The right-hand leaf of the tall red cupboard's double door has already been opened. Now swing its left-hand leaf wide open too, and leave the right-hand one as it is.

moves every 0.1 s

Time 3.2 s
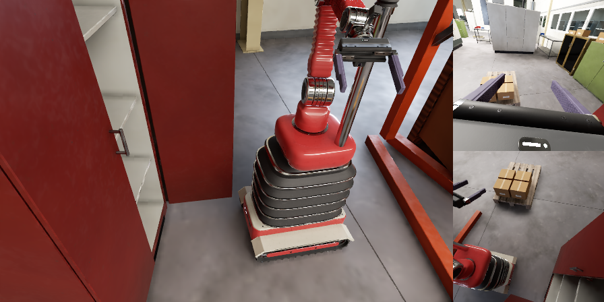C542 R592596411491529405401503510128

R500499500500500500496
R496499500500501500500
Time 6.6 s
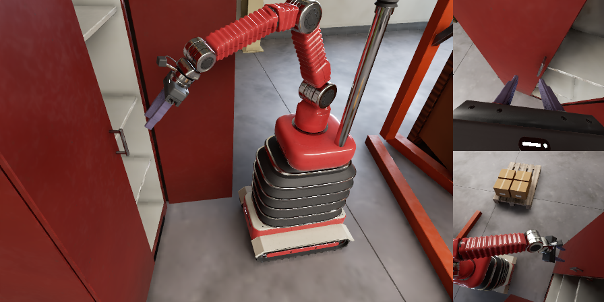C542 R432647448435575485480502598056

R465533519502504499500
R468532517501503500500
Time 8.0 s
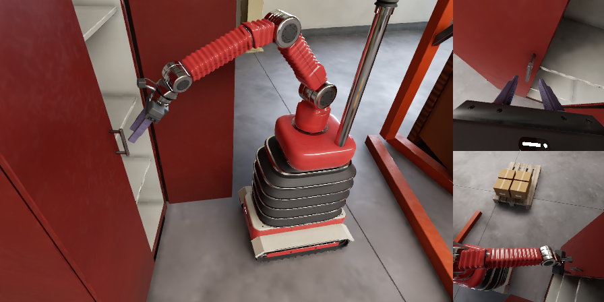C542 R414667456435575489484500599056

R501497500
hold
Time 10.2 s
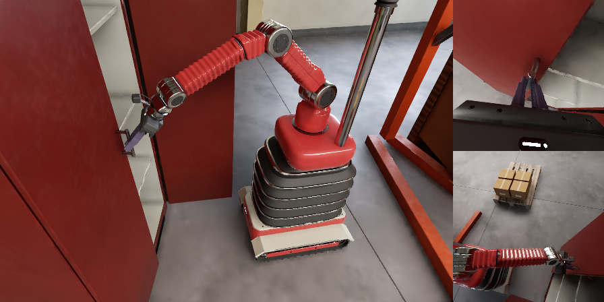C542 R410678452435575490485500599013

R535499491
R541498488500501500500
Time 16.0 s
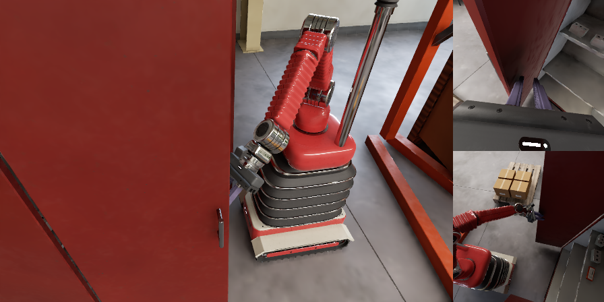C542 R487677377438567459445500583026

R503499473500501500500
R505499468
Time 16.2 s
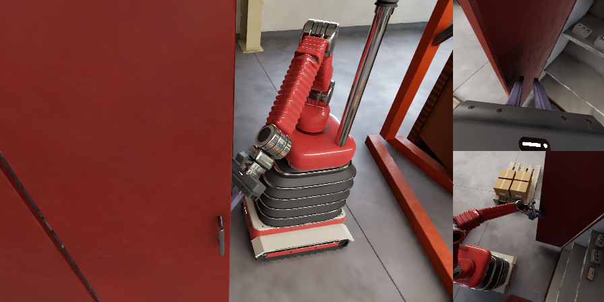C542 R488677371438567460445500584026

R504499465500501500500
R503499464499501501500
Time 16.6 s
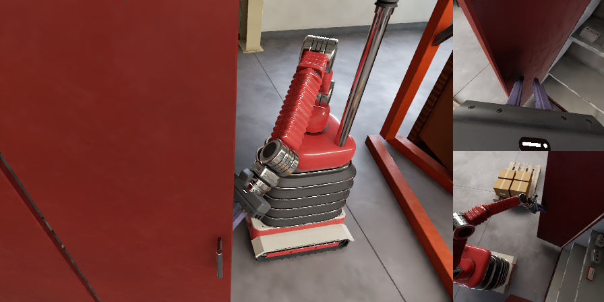C542 R489677356437567461447500585025

R500499468500501500500
R499499471
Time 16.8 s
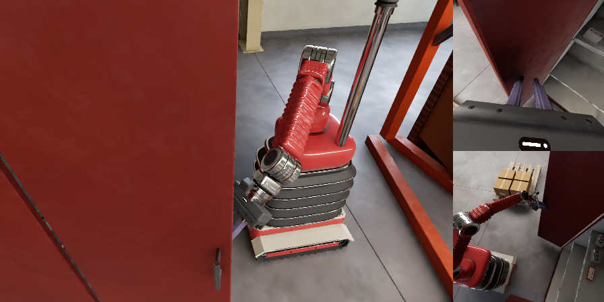C542 R489677349437567461448500585026

R498499475
R498498478499501500500
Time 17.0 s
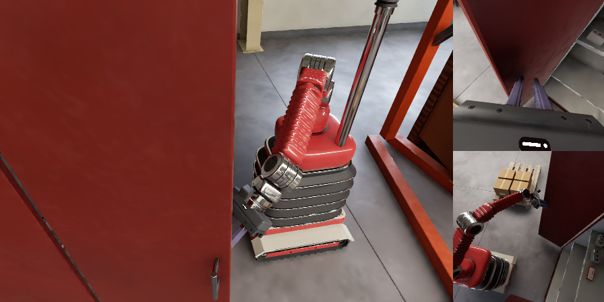C542 R488678344437567462448500585026

R498499481
R498499485
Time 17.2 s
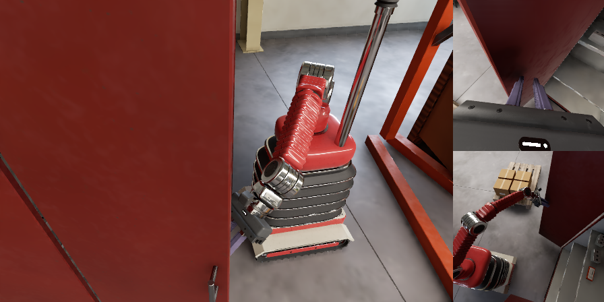C542 R488678340437567462449500586026

R498498489500500501500
R499498492
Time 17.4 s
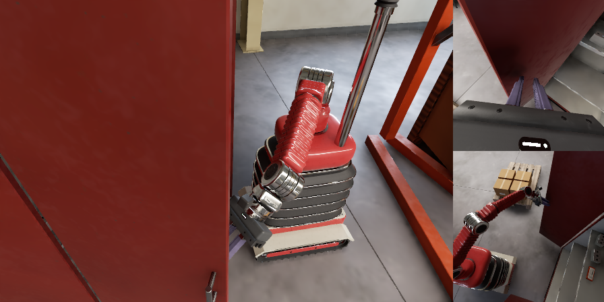C542 R488677338436567462449500586026

R499499494
hold
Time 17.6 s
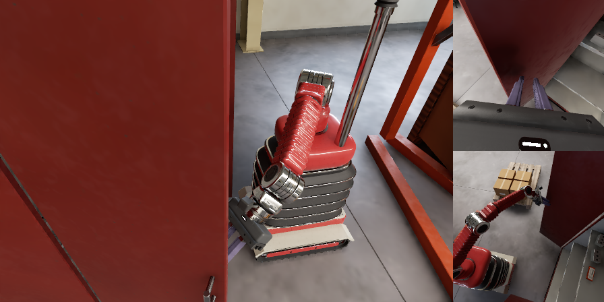C542 R487677337436567462449500586026

hold
hold
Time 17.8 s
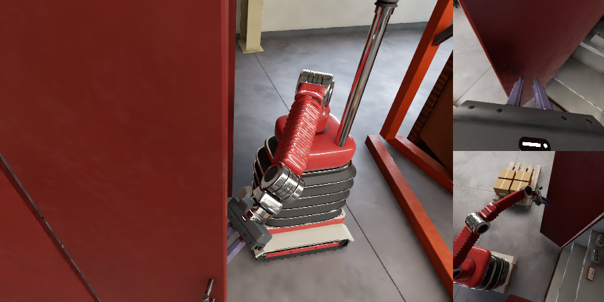C542 R487677337436567462449500586026

hold
hold
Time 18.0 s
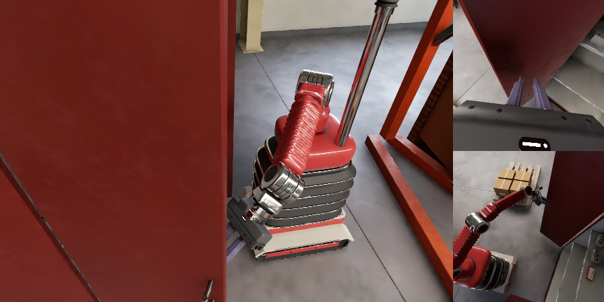C542 R487677337436567462449500586026

R505499505
R512499512500500500540
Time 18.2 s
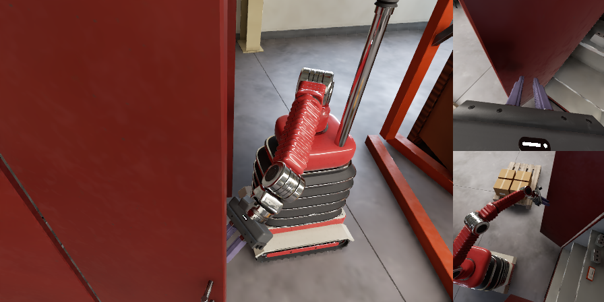C542 R489678339436567462449500586026

R520498519500500500540
R526498526500500500540
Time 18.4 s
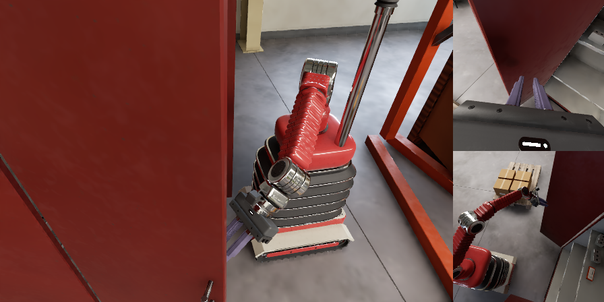C542 R493678343436567462449500586030

R532498531500500500540
R534498533500500499540
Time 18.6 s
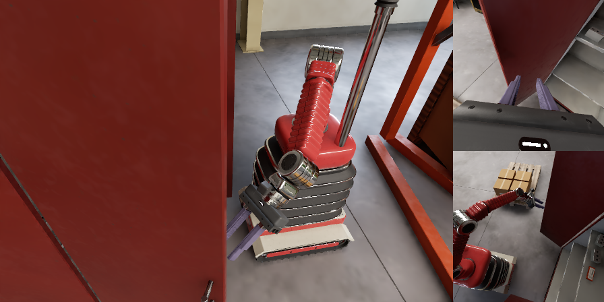C542 R500677350436566461448500586048

R530499531500500499540
R526499527501501500540
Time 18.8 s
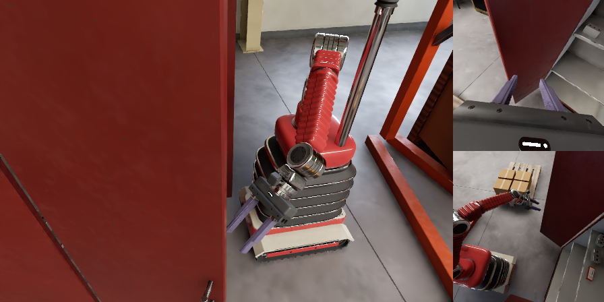C542 R506677356436566461448501586066

R519500519501501500540
R513499513501500499540
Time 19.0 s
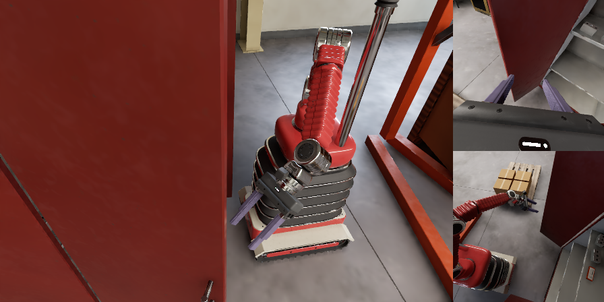C542 R510677360436566462449500586084

R506500507501500499540
R503499502500500500540
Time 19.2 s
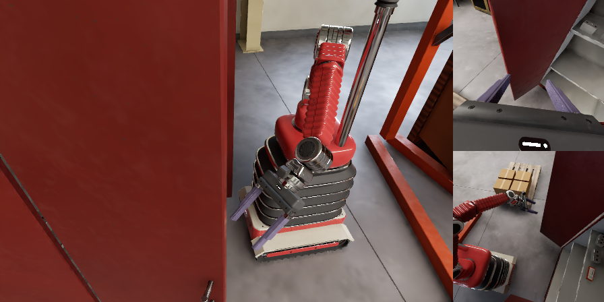C542 R511677361436567462449500586102

hold
hold
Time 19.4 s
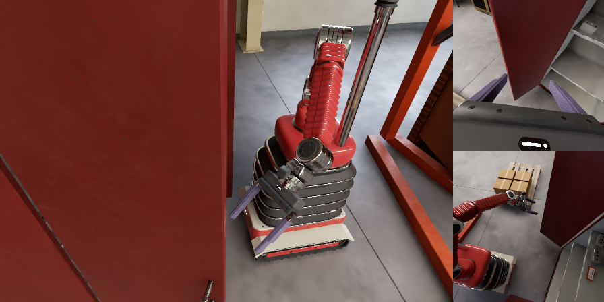C542 R511677361436567462449500586120

hold
hold
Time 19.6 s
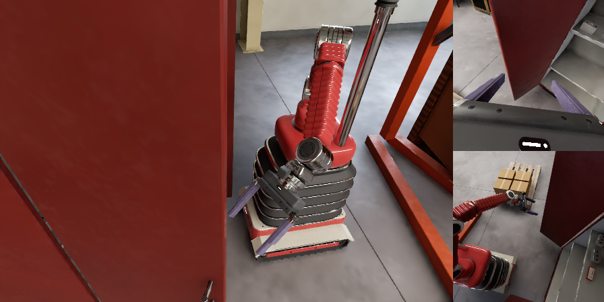C542 R511677361436567462449500586128

R499499500
hold
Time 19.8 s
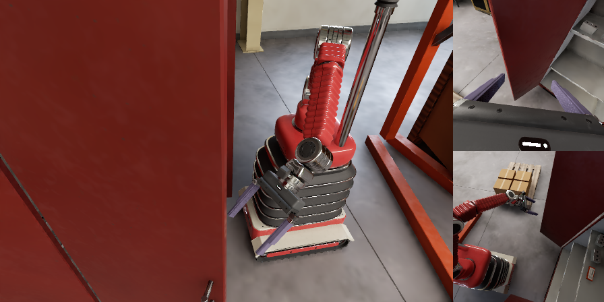C542 R511677361436567462449500586128

hold
hold
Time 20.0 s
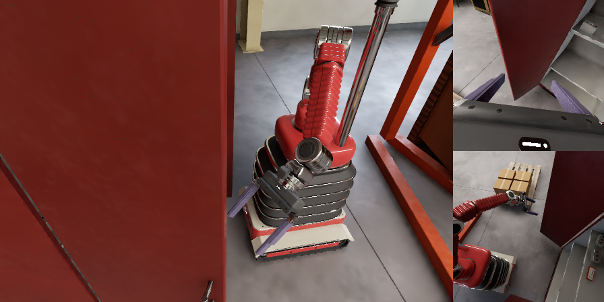C542 R511677361436567462449500586128

hold
hold
